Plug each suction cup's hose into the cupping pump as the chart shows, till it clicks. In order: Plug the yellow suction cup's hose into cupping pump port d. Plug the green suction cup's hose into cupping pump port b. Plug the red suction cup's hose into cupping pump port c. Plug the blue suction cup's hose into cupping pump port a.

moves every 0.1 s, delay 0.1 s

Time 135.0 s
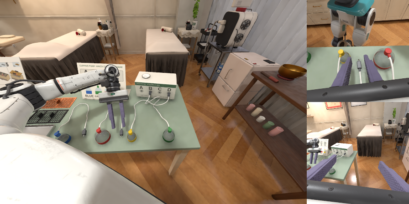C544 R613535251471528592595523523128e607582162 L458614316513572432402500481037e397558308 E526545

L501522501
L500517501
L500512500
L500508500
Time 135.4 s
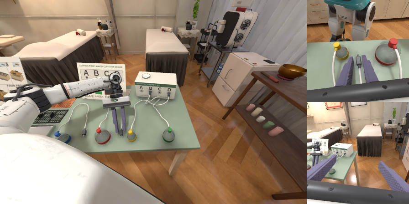C544 R613535251471528592595523523128e607582162 L459623316513572431402500482026e399562309 E526545

hold
L500501500
L500500500500500500474
hold
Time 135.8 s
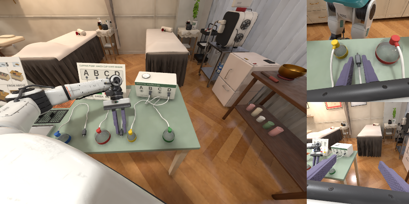C544 R613535251471528592595523523128e607582162 L459626316513572432402500482026e399563309 E526545

hold
hold
hold
hold
hold
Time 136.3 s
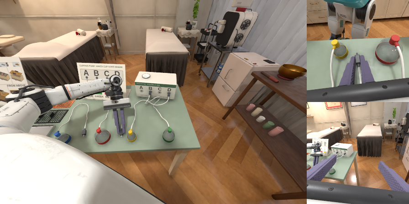C544 R613535251471528592595523523128e607582162 L459626316513572432402500482015e399563309 E526545

hold
L501487501500498500500
L503473503500493500500
L508462508500482500500
L513458514500472500500
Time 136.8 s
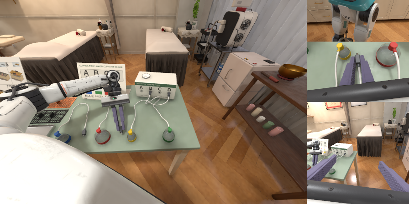C544 R613535251471528592595523523128e607582162 L460618317518572433403500474015e397560308 E526545

L517464518500467500500
L520473519499466499500
L521481520499466499500
L521485521500466499500
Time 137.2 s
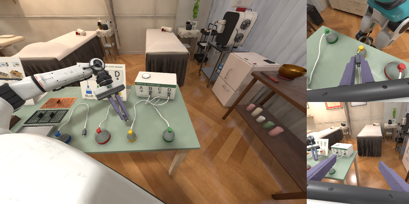C544 R613535251471528592595523523128e607582162 L468603325548572450428500431015e388552302 E526545

L522489520500466499500
L522493520500466500500
L522495521500466500500
L522498521501466500500
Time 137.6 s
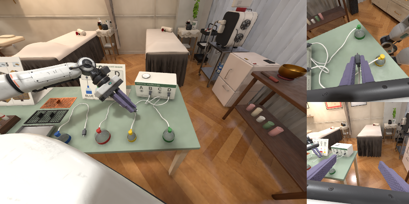C544 R613535251471528592595523523128e607582162 L477599334566572480472499404015e381546294 E526545

L521500520501467500500
L520501518500468500500
L520502517500470499500
L519503516501473499500
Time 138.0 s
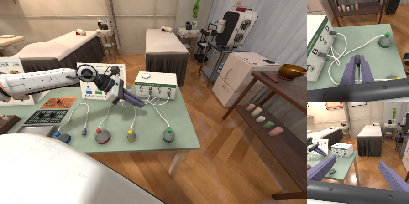C544 R613535251471528592595523523128e607582163 L486599342567573515522500402015e378543291 E526545

L518504516500474500500e512512516
L519505517500472500500e521521523
L520506519500470500500
L520508521500467500500
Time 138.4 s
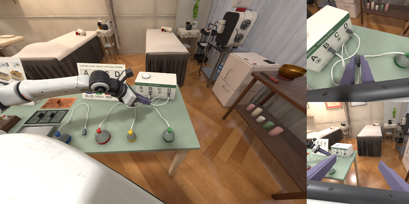C544 R613535251471528592595523523128e607582163 L495601350556573540559500419015e384550298 E526545

L520509524501465500500
L521512528501465500500
L520514529501465500500
L517514527500470500500
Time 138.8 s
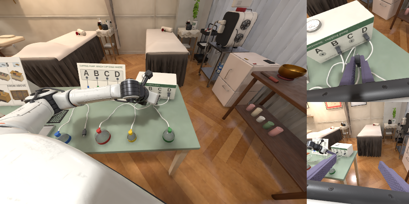C544 R613535251471528592595523523128e607582162 L505606361529572563591499458015e407567312 E526545

L513514524500477501500
L507513521500486501500
L503510517500494500500
L500506510
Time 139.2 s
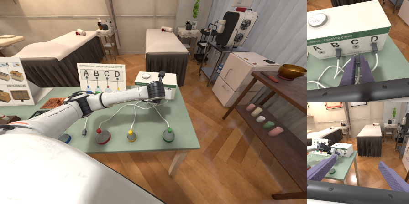C544 R613535251471528592595523523128e607582162 L510611371509572569599500487015e429575317 E526545

L500502503500500500500
L500501500
hold
hold
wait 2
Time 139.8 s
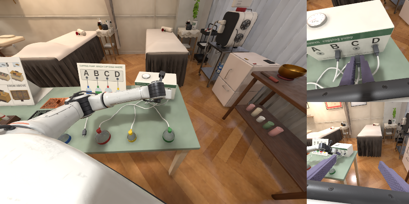C544 R613535251471528592595523523128e607582162 L510612372509572569599500487015e430575317 E526545

L500501499
hold
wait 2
L500499504
L500498508
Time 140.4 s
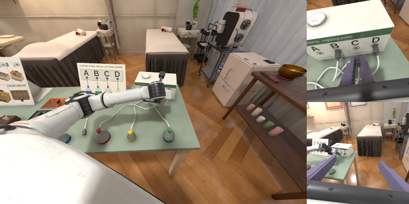C544 R613535251471528592595523523128e607582162 L510612372509572569599500487015e430576317 E526545

L500499509
L501500508
L501499508
L501499507
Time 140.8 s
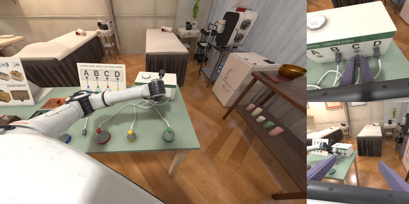C544 R613535251471528592595523523128e607582162 L510612376509572569599500487015e431575317 E526545

L501500507
L501499509
L501499510
L501499512
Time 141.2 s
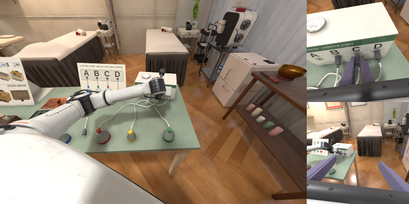C544 R614535251471528592595523523128e607582163 L510612378509573568599500487015e432574318 E526545

L501499513
L501500513
L501499510
hold
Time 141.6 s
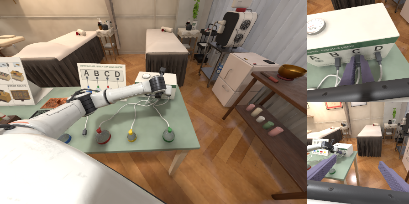C544 R614535251471527592595523523128e607582163 L511612380509573568599500487015e432574319 E526545

hold
L500499504
L499499499e496498500
L499499498
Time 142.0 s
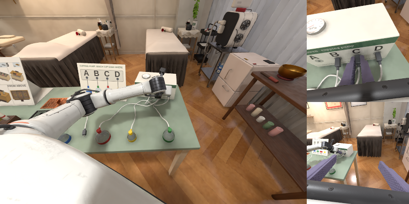C544 R613535251471528592595523523128e607582162 L510612379509573568599500487015e432574318 E526545

hold
hold
L500499498500500500522
hold
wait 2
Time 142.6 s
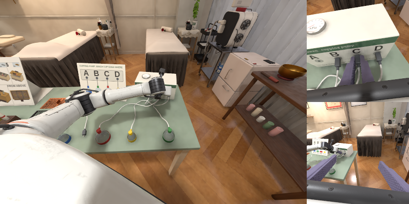C544 R613536251471528592595523523128e607582162 L510612379509572569599500487015e431574318 E526545

hold
hold
L499501500
hold
hold
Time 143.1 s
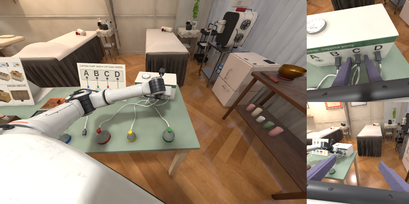C544 R613536251471528592595523523128e607582162 L510612379509572569599500487037e431574318 E526545

hold
L496490494
L490479488500503500500
L479473482500513500500
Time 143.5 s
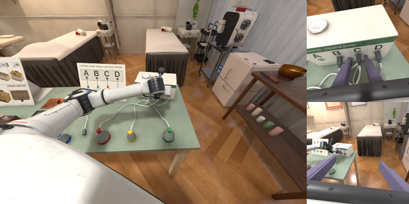C544 R613536251471528592595523523128e607582162 L509609377510572569599500486037e430573318 E526545

L467473476500524500500
L461477473500530500500
L459482472499531501500
L460487473499531501500
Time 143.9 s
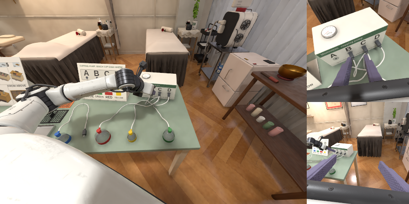C544 R614535251471528592594523523128e607582162 L497599368530572563590500457037e404564311 E526545

L461490475499531500500
L464491478499528499500
L468492482500524499500
L470495484500522500500
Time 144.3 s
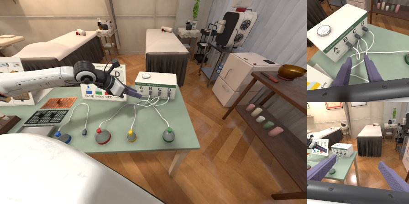C544 R614535251471527592594523523128e607582163 L478594356555572541559500419037e378542291 E526545

L470496485500522500500
L470496485500522500500e493487481
L469497484500523500500e495496486
L466498480499526500500e497500492
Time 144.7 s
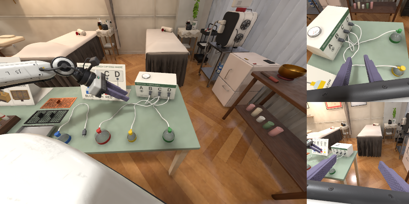C544 R613535251471528592594523523128e607582163 L464592349566572521530501404037e372531279 E526545

L461499477499531500500
L457500475500534499500
L456502473500534500500
L456504473499534501500
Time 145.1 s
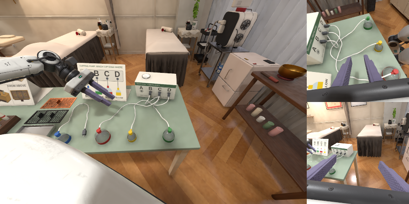C544 R614535251471528592595523523128e607582162 L449591340569572493490501401037e372532277 E526545

L456506474499534501500
L456508474499534501500
L456511474499535501500
L457515475500535501500
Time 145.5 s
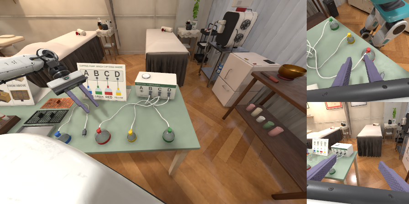C544 R613535251471528592595523523128e607582162 L427594327555572457438501422037e374535282 E526545

L459519475500534502500
L464523478499530502500
L472526484499525502500
L482525490500516502500
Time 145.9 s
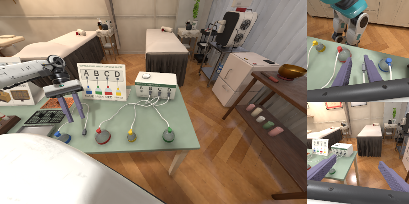C544 R613535251471528592595523523128e607582163 L411602317529572437409501459037e376539287 E526545

L491520495500507501500
L496513498
L499506499
hold
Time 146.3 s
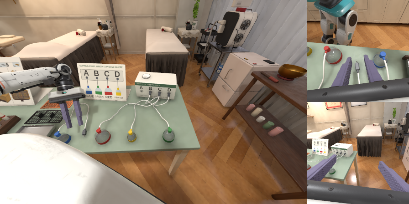C544 R613535251471528592595523523128e607582162 L407610315522572434405500468037e377541289 E526545

L500500500
hold
L501506501
L504516502500499500500
L505523502
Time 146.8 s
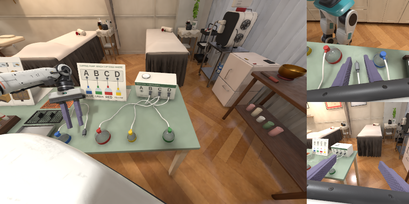C544 R613535251471528592595523523128e607582163 L408611315522572434405500468037e377542289 E526545

L505526502
L503524501
L501519500
L500513500501499500500
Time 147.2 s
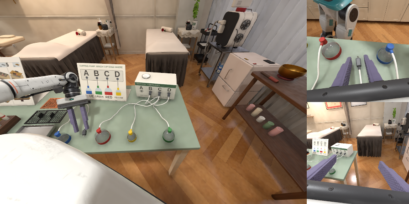C544 R613535251471528592595523523128e607582162 L410620316523571434405500468037e379546292 E526545

L500509500
L500505500
hold
hold
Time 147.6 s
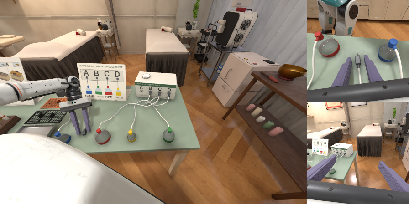C544 R613535251471528592595523523128e607582162 L410626316523572434406500467037e380547293 E526545

L500500500500500500463
hold
hold
hold
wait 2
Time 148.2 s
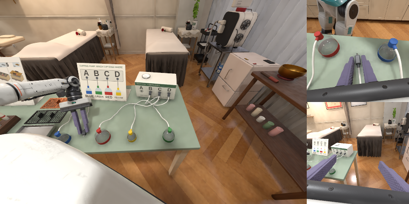C544 R613535251471528592595523523128e607582162 L410626316523572434406500467015e380547293 E526545

hold
hold
L501488501500498500500
L503474503500495500500
L511463509500484500500
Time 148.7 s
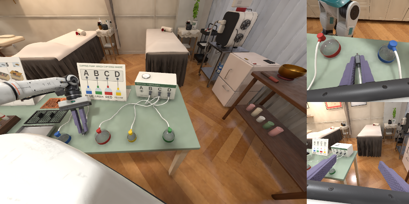C544 R613535251471528592595523523128e607582162 L410622316525572435406500465015e379546292 E526545

L519458515500474500500
L524463519500469500500
L527473521499468499500
L529481522500468499500
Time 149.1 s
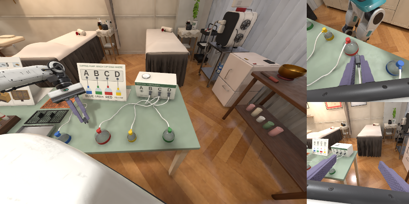C544 R613535251471528592595523523128e607582163 L419606323547573450427500432015e375539286 E526545

L529485523500467499500e491486480
L530489522500467499500
L530492523500467499500
L530496522500467500500
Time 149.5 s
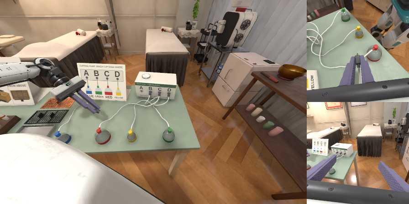C544 R613535251471528592595523523128e607582162 L432600333566572478469500405015e372533278 E526545

L531498522501467500500
L531500523501467500500
L530502523501468500500
L527503520501471500500
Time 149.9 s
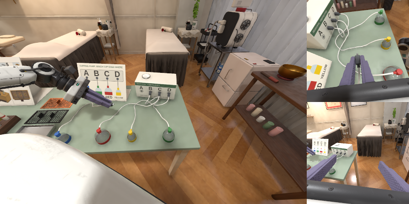C544 R613535251471528592595523523128e607582163 L446599343568572512518500402015e370526271 E526545

L524503517500474500500
L521503515500478500500
L517503512501483500500
L512502509501487500500
